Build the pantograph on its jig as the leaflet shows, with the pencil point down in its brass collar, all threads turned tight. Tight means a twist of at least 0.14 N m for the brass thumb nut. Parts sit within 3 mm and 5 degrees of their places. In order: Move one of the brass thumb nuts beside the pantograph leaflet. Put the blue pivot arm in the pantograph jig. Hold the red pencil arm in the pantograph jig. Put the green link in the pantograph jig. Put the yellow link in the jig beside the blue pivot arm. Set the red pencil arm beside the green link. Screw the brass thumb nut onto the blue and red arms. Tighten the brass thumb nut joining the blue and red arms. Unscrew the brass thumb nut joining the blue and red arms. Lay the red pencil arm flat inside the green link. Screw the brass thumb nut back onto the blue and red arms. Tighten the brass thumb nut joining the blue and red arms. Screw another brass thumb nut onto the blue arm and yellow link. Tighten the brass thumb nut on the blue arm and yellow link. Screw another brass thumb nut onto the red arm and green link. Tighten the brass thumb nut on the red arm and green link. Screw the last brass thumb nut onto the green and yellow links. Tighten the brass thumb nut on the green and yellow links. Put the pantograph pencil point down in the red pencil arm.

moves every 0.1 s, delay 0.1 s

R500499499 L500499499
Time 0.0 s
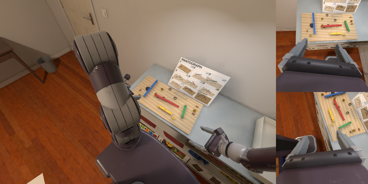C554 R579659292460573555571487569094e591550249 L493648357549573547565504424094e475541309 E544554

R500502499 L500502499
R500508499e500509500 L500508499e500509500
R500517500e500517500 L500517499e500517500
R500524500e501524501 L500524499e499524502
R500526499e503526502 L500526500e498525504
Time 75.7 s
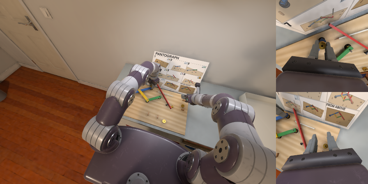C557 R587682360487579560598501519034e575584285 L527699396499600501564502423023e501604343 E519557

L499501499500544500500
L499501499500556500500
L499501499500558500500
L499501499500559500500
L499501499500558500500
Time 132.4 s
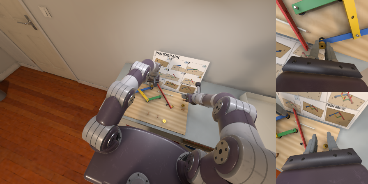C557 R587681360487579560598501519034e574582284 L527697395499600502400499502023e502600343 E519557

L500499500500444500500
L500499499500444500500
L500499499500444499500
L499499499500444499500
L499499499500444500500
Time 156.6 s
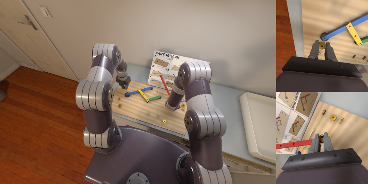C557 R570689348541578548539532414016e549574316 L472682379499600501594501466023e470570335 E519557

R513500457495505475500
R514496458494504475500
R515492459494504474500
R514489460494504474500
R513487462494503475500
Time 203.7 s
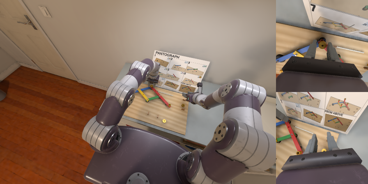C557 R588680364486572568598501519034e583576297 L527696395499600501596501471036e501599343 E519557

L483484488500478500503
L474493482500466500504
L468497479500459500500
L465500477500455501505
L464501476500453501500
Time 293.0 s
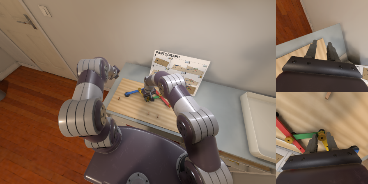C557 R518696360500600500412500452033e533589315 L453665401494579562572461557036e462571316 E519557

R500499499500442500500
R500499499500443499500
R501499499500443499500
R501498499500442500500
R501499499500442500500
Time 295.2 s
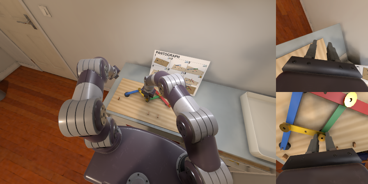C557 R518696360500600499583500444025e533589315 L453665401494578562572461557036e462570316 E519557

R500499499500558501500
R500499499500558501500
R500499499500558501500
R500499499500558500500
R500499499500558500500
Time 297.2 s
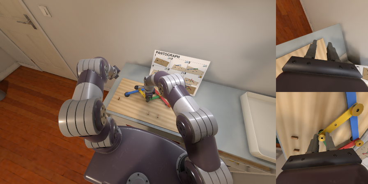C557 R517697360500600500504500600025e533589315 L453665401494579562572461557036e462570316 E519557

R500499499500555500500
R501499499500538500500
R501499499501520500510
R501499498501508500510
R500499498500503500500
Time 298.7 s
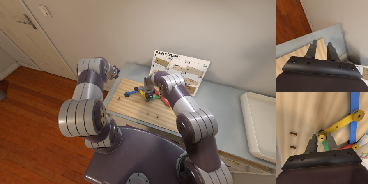C557 R517696360500600500470500595034e533589315 L453665401494579562572461557036e462571316 E519557

R500499499500443500500
R500499499500442500500
R501499499500442500500
R501499499500442500500
R501499499500443500500
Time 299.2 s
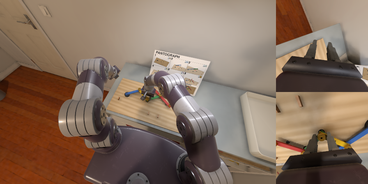C557 R517696360500600500402500522034e533589315 L453665401494579562572461557036e462571316 E519557

R500499499500443500500
R500499498500443500500
R500499498500442499500
R501499499501442499500
R501499499500442500500
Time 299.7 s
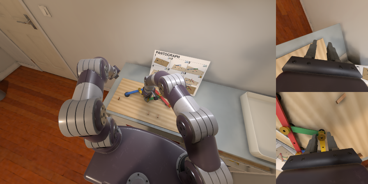C557 R517696360500600499432500427034e533589315 L453665401494579562572461557036e462571316 E519557

R501499499500443500500
R501499499500443500500
R500499499500443500500
R500499499500442500500
R500499499500442500500
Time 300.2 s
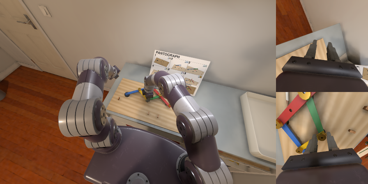C557 R517696360500600499528499404034e533589315 L453665401494579562572461557036e462571316 E519557

R501499499501443500500
R501499499501442500500
R501499498500445500500
R500499499500462500500
R500499499500480500467
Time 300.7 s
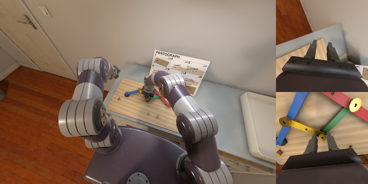C557 R517696360500600500597500475034e533589315 L453665401494578562572461557036e462571316 E519557

R501499499500492500500
hold
hold
hold
hold
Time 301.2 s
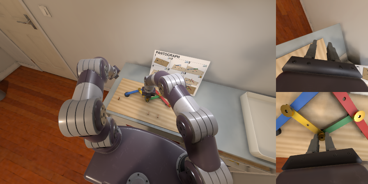C557 R518696360500600499600500494023e533589315 L453665401494578562572461557036e462571316 E519557

R500500499501523500500
R500500499501546500500
R500500499500557500500
R500500499500557500500
R500500499500558501500
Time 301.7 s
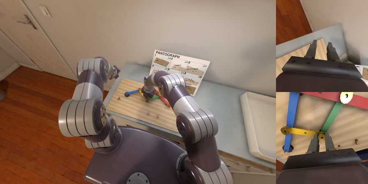C557 R517696360500600500577500436024e533589315 L453665401494578562572461557036e462571316 E519557

R500500499500558501500
R500500499500558501500
R501500499500557501500
R501500499500557501500
R500500499500558501500
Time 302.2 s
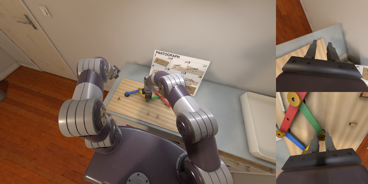C557 R518696360500600500484500401024e533589315 L453665401494578562572461557036e462571316 E519557

R500500499500558500500
R500500499500558501500
R500500499500558501500
R500500499500558501500
R500500499500558501500
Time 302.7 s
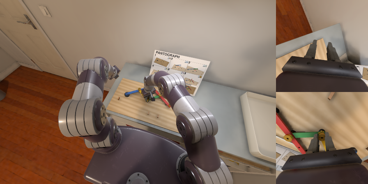C557 R517696360500600500406500465023e533589315 L453665401494578562572461557036e462571316 E519557

R500499499500557501500
R500499499500557501500
R500500499500558501500
R500500499501558501500
R500500499501558501500
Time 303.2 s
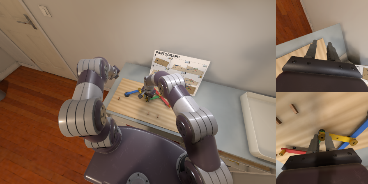C557 R518696360500600499422501563023e533589315 L453665401494578562572461557036e462571316 E519557

R500500499500557501500
R500499499500557501500
R500500499501558500500
R500500499501558500500
R500500499501558500500
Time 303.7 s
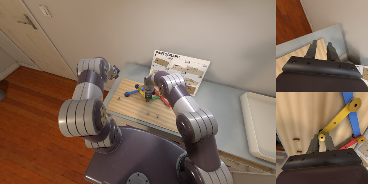C557 R518697360500600499515501599023e533589315 L453665401494578562572461557036e462571316 E519557

R500500499501554500500
R500500499501539500500
R500499499500521500510
R500499499500508500500
hold
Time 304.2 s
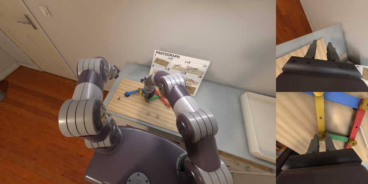C557 R518697360500600499575501566033e533589315 L453665401494579562572461557036e462571316 E519557

R500499499
R500499499501496500500
R501499499500477500500
R501499499500456500500
R501499499500445500500
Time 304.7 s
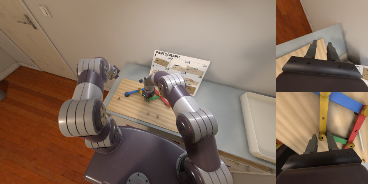C557 R517697360500600499559500581033e533589315 L453665401494578562572461557036e462570316 E519557

R500499499500442500500
R500499499500442500500
R501499499500442500500
R501499499500443500500
R501499499500442500500
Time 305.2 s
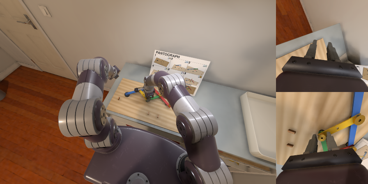C557 R518697360500600500460500592033e533589315 L453665401494579562572461557036e462571316 E519557

R500499499500442500500
R500499499500443500500
R501499499500443500500
R501499499500442500500
R501499498500442500500
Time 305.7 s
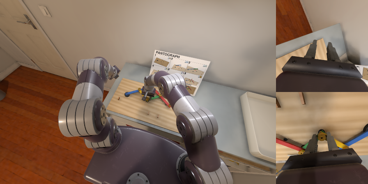C557 R518697360500600500401500512033e533589315 L453665401494579562572461557036e462571316 E519557

R500499498500442499500
R500499499500442499500
R500499499500443500500
R501499499500443500500
R501499499500442500500
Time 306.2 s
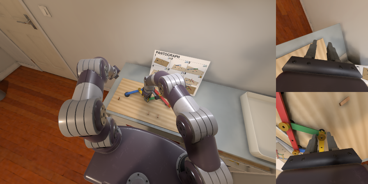C557 R517696360500600500439500420033e533589315 L453665401494579562572461557036e462571316 E519557

R501499499500442500500
R501499499500443500500
R500499499501443500500
R500499499501442500500
R500499498500442500500
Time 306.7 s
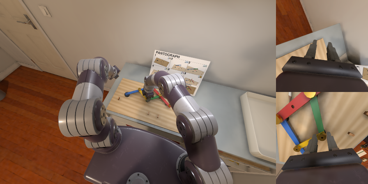C557 R517696360500600500538500408033e533589315 L453665401494579562572461557036e462571316 E519557

R501499499500443500500
R501499499500443500500
R501499499501446500500
R500499499501461500500
R500499499500479500467
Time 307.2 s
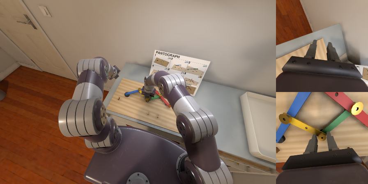C557 R518696360500600500598500482033e533589315 L453665401494579562572461557036e462571316 E519557

R500499499500492500500
R501499499
hold
hold
hold
R500499499500523500500
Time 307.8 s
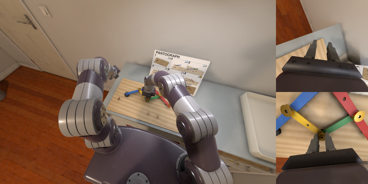C557 R518696360500600500600500494024e533589315 L453665401494579562572461557036e462570316 E519557

R500499499500546500500
R500499499500557500500
R500499499500558500500
R500499499500558500500
R500499499500558500500
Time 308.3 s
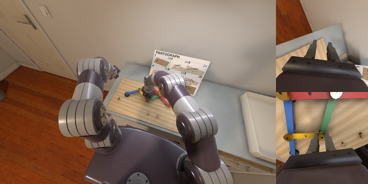C557 R517696360500600499562500421024e533589315 L453665401494578562572461557036e462570316 E519557

R500499499500557501500
R500499499501557501500
R500499499501558500500
R500499499500558500500
R500499499500558501500
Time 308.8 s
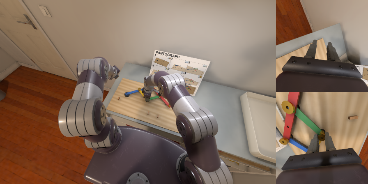C557 R517697360500600500463500407024e533589315 L453665401494578562572461557036e462570316 E519557

R500499499500557501500
R500499499500557501500
R500499499500558501500
R500499499500558501500
R500499499500558501500
